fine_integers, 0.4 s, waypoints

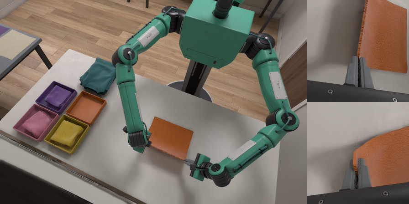R 693 -118 69, -25 6 -97, -97 2 25, 3. L 703 119 96, -20 -59 -79, -97 0 25, 2. Base. Camera 973 9 1049, -47 -17 -86, -40 92 4
69302,-11789,6852,20839,-21362,-3308,337,70251,11900,9617,18422,-17023,3499,249,0,0,0

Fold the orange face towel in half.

71074,-11813,5526,20835,-21331,-3450,365,72031,11993,8363,18415,-17032,3345,352,-7,14,1
